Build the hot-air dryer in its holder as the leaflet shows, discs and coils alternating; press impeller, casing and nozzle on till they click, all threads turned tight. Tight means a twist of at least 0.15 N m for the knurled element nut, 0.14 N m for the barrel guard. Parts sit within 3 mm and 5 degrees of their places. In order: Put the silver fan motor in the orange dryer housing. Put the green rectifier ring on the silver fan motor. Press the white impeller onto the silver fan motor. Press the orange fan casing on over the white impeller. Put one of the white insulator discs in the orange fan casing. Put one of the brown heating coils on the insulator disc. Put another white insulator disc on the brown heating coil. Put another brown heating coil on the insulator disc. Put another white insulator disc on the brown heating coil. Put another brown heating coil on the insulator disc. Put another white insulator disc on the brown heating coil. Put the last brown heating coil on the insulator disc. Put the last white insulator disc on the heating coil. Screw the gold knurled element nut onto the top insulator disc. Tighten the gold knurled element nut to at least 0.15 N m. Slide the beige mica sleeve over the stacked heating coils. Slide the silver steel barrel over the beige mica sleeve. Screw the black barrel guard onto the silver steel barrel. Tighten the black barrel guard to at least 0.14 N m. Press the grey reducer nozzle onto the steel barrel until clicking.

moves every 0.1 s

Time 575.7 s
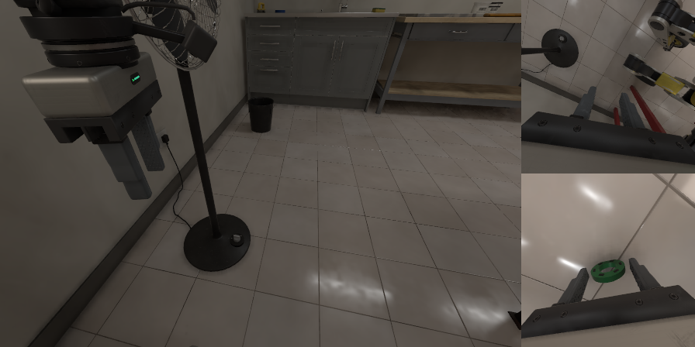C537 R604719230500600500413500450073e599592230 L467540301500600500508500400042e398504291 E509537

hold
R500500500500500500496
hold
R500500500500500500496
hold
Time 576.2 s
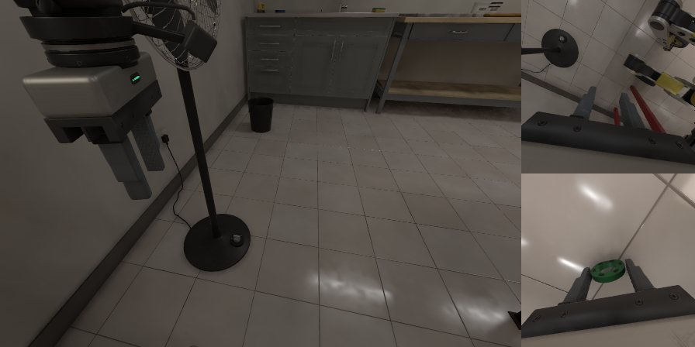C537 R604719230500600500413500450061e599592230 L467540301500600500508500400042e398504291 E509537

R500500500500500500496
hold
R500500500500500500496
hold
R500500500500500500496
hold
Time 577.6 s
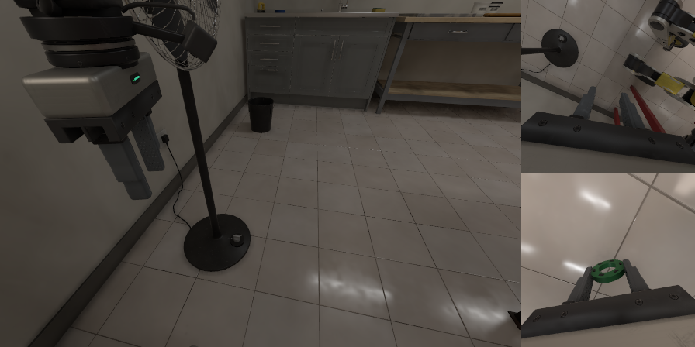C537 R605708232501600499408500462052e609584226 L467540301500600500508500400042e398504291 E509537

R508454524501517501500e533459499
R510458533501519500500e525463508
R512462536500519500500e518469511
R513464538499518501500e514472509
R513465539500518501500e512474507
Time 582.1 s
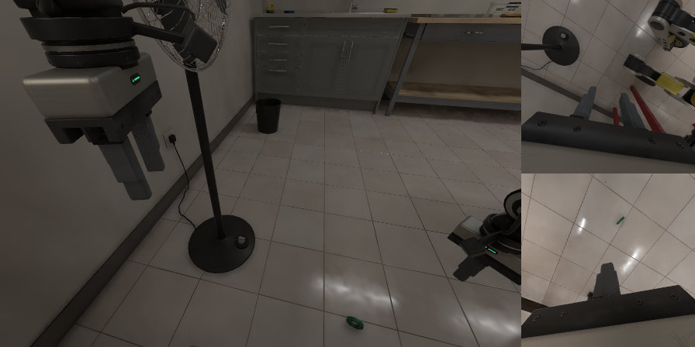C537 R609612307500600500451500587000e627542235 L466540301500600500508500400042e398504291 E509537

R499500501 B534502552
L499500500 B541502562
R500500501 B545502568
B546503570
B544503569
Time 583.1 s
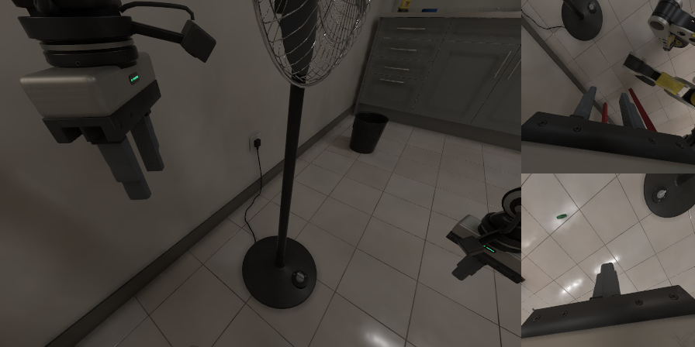C537 R608612307500600499451501587000e627542238 L466540301500600500508500400042e398504291 E509537

R501500498 L501500500
hold
hold
hold
R501502499500501500532
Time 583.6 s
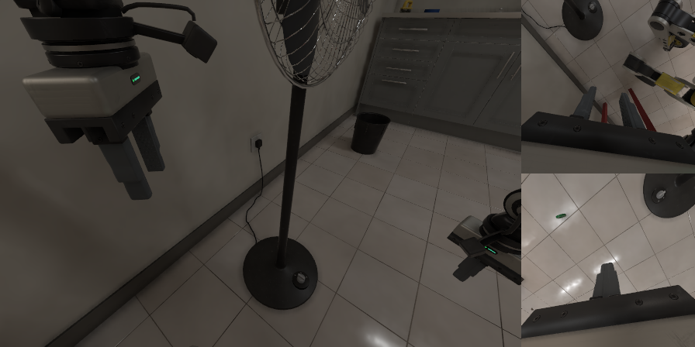C537 R609612306500600500451500587000e627542239 L467540301500600500508500400042e398504291 E509537

R504512494500508500500
R507525488500514500500
R510537483500517500500
R513545479500518499500
R513548476501518499500
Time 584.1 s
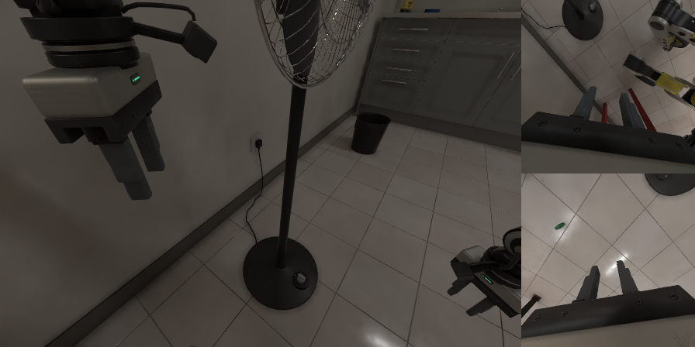C537 R614630298500600499477501597032e627545235 L467540301500600500508500400042e398504291 E509537

R512548474501518500500
R510547473500518500500
R508546472500517500500
R504545470500517500500
R502544467500518500500
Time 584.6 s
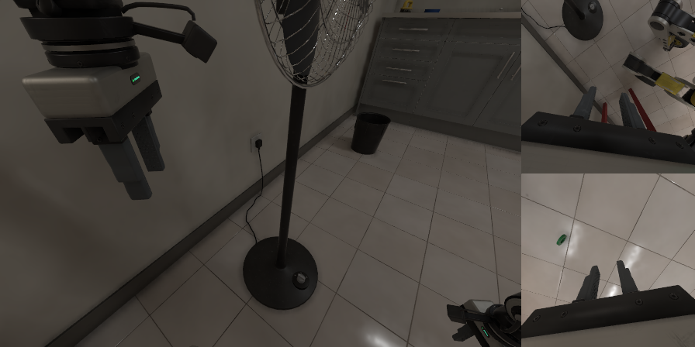C537 R618656282500600499511501599032e626551231 L467540301500600500508500400042e398504291 E509537

R499542465501518500500
R496540463501517500500
R492539462500517500500
R490538462500518500500
R489537461500518500500e494516497
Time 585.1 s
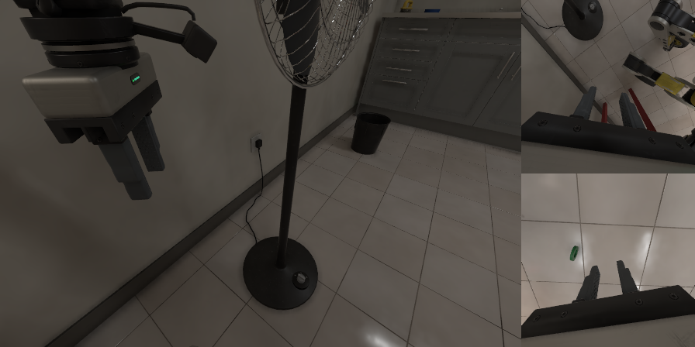C537 R614678262500600500543500590032e624559227 L467540301500600500508500400042e398504291 E509537

R487536460500518500500
R486536462500518500500
R485537462500518500500
R485538464500518500500
R485538466500518500500
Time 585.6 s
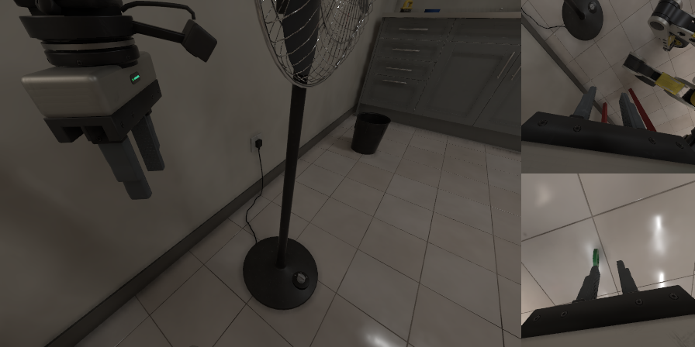C537 R606699241499600500571501571032e617573223 L467540301500600500508500400042e398504291 E509537

R488531474500517499500
R492521482500516499500
R497510491500510500500
R500503497500504500500
R500500501
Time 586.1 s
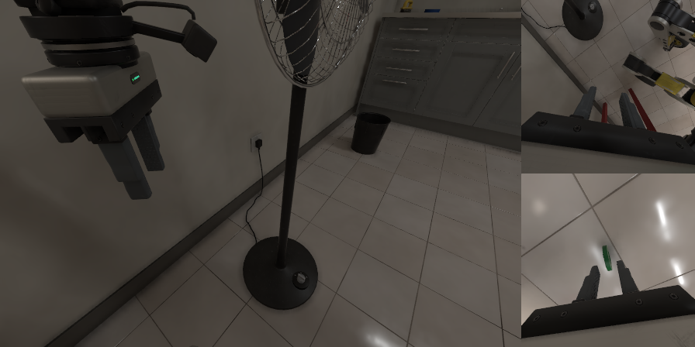C537 R603706234500600500583500556032e611581219 L467540301500600500508500400042e398504291 E509537

hold
R500502500
R499512500
R499522499
R499522499
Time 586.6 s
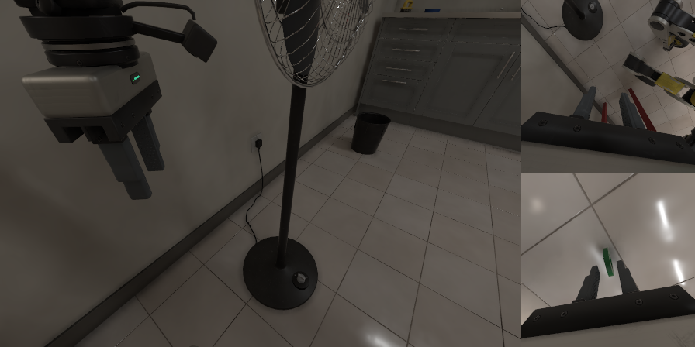C537 R602713234500600500583500556032e607586221 L467540301500600500508500400042e398504291 E509537

R501515501
R501509501
R501506501
hold
hold
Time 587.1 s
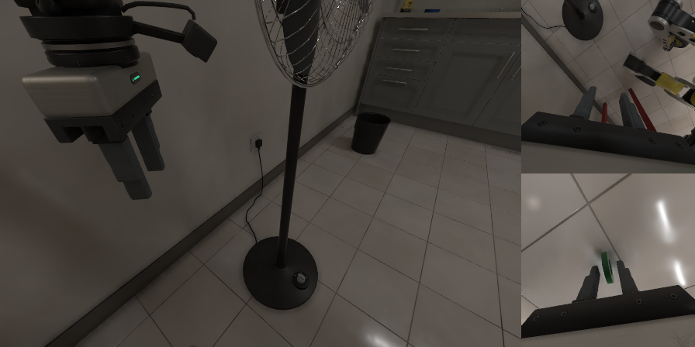C537 R602717234500600500583500556032e602590226 L467540301500600500508500400042e398504291 E509537

hold
R500500500500500500494
hold
hold
R500500500500500500494
hold
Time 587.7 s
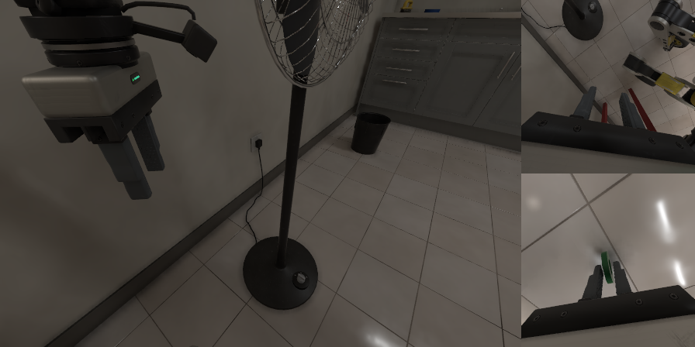C537 R602717234500600500583500556020e602590226 L467540301500600500508500400042e398504291 E509537

R500500500500500500494
hold
R500500500500500500495
hold
R500500500500500500497
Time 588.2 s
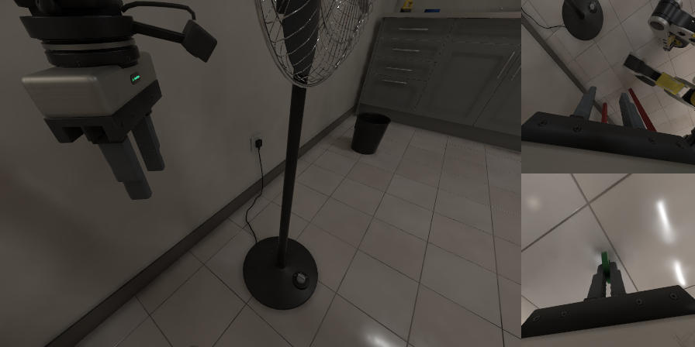C537 R602717234500600500583500556009e602590226 L467540301500600500508500400042e398504291 E509537

hold
hold
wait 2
R499492498500501500500
R499482499500503500500
R504469503500504500500
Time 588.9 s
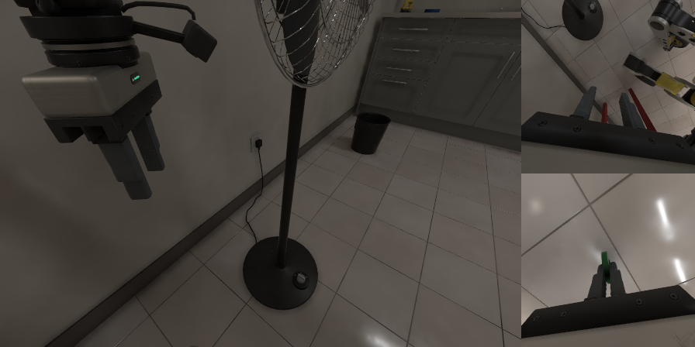C537 R602711234500600500585500553008e606587221 L467540301500600500508500400042e398504291 E509537

R506460510500504500500
R511459518500504500500
R515464526500504500500e522470508
R517468531500504500500
R517470532500504501500
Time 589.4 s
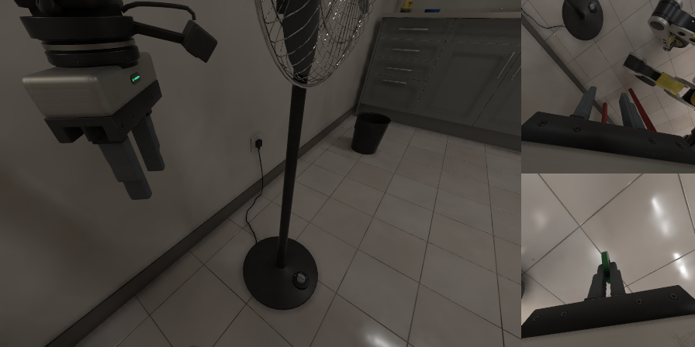C537 R610691247500600500588500547008e619571220 L467540301500600500508500400042e398504291 E509537

R516470533500504501500
R515469533500503500500
R513468534500503500500
R511467534500504500500
R509466532500504500500
